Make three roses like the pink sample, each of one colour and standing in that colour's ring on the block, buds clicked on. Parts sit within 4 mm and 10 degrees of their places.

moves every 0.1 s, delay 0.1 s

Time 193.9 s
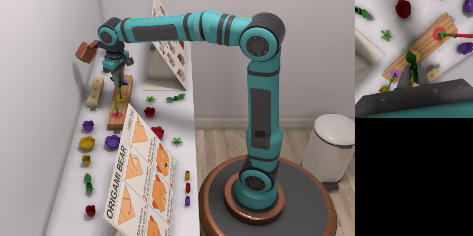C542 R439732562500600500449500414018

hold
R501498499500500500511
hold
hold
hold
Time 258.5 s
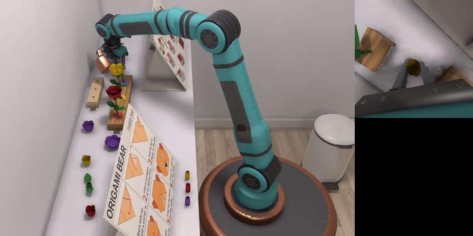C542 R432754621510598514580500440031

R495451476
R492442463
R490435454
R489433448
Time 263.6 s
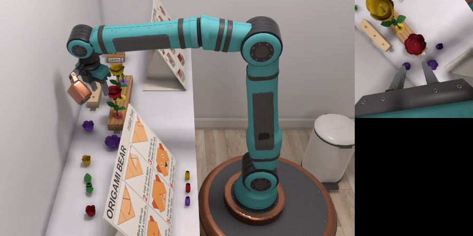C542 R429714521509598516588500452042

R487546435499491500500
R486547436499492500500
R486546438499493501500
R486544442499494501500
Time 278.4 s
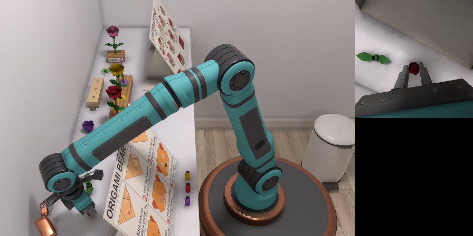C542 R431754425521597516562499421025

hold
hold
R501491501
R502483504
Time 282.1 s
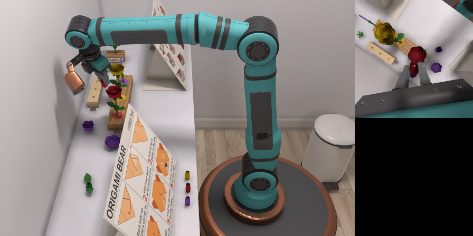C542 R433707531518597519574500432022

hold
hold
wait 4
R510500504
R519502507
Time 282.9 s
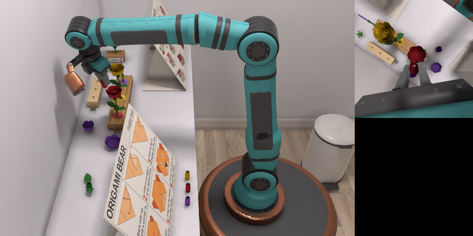C542 R433707531518597519574500432022

R523508509
R519513507
R511517504
R505516502
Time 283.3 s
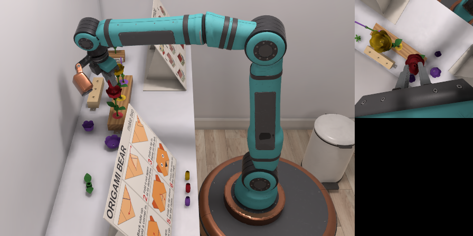C542 R439711533518597519574500432022

R502513500
R501511500
R501508500
hold
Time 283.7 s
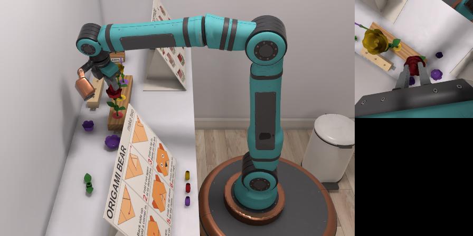C542 R440716534518597519574500432022

hold
hold
R501499500500500500518
hold
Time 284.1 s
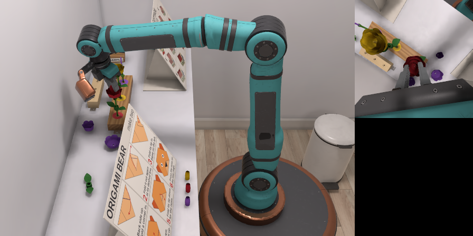C542 R440716534518597519574500432024

hold
hold
R501497499
R502491498
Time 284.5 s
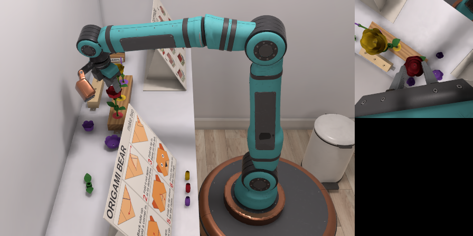C542 R440717534518597519574500432040

R504485496499500501500
R513483489497498503497
R523484480494497505495
R536486468491494508500
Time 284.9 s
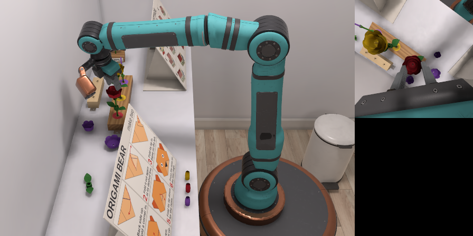C542 R441713532516597517574500433035

R546488458488493510496
R553489450486492511500
R557490446486492511500
R559496445489494508500
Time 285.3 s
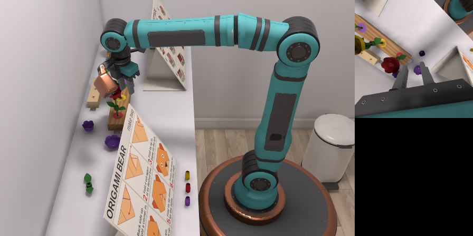C542 R456709518504600505579500439031

R560504447494495505500
R560516449498497501500
R557526450502497498497
R554534450504498496500
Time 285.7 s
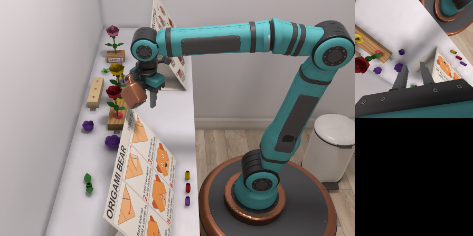C542 R476711501498600499583501444031

R550539450506498495500
R546542449506498495500
R543544448506498495500
R539544448506498495500
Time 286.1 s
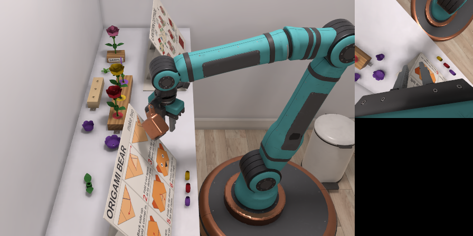C542 R492724484503600506584500446028

R535542450505498496500
R529537456504498497500
R524532462503498497500
R518524471502499498500
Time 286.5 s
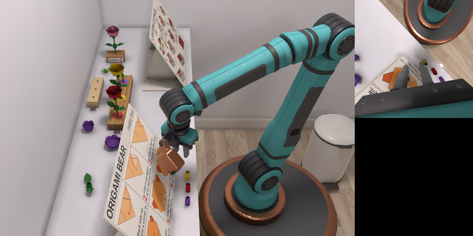C542 R503738468507599513585500448028

R513518478502500498500
R507510487501500499500
hold
hold
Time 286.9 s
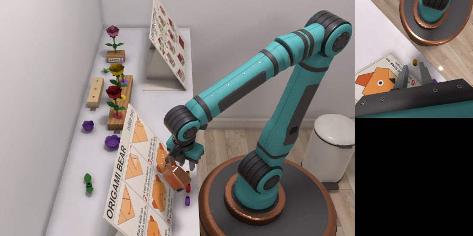C542 R507744462509598515586500449028

hold
R501499500
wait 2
R501508500
R501517500
R501522500
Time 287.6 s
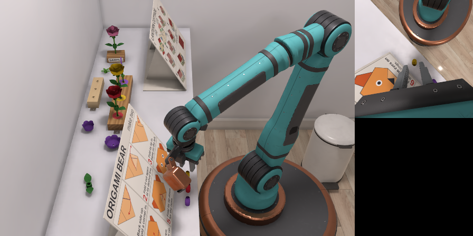C542 R507744461509598515586500449028

R501520500
R501513500
hold
hold
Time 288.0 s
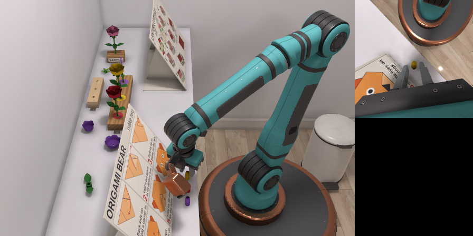C542 R507751461509598515586500449028

hold
R501499500500500500472
hold
hold
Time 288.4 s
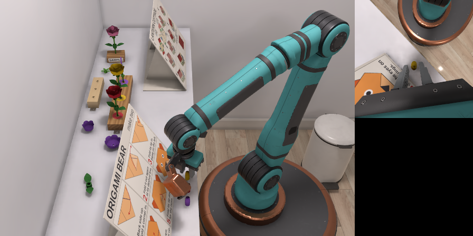C542 R507752461509598515586500449016

hold
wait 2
R501491501
R500483502
R496475510
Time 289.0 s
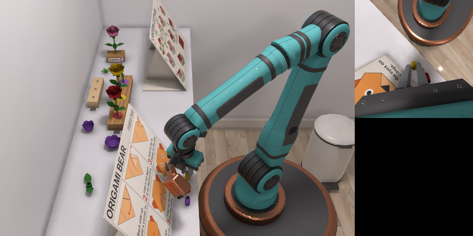C542 R508751461509598515586500449015

R491472520499500501500
R484466534499499501500
R478460545498499502500
R473456553
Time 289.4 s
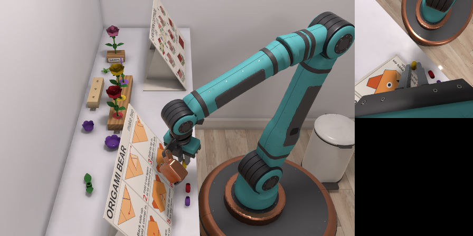C542 R504741468509599513586499449015

R469454558498499502500
R467453561
R465453561498499502500
R463453560498499502500
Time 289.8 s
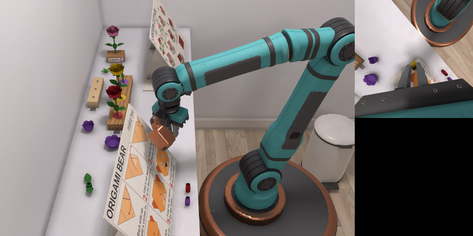C542 R493726487507599510587499450015

R460454559497498503500
R456457559497498503500
R452461558
R449469559499500501500
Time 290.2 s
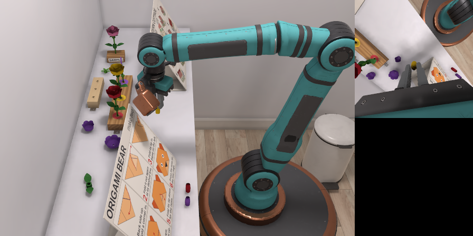C542 R480711507504600506588499452015

R446476560
R444481562502501500500
R443484561504501499500
R444486558505501498500
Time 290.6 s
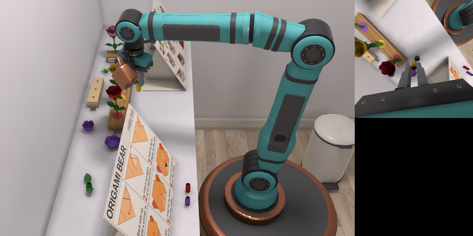C542 R462703526504600505587499451015

R446488554505501498500
R451490549505501498500
R458493544505501498500
R466496536504501498500
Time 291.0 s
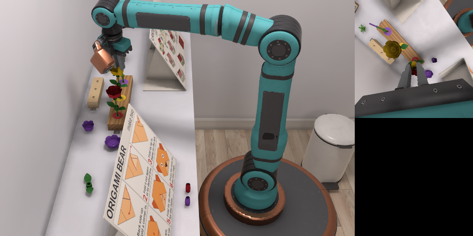C542 R444699544506599510587499450015

R474498530504501498500
R481499522503501499500
R488500515503501499500
R494500508
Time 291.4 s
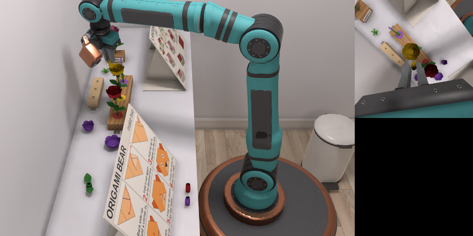C542 R435699554509599514586499449015

hold
R500499500
hold
hold
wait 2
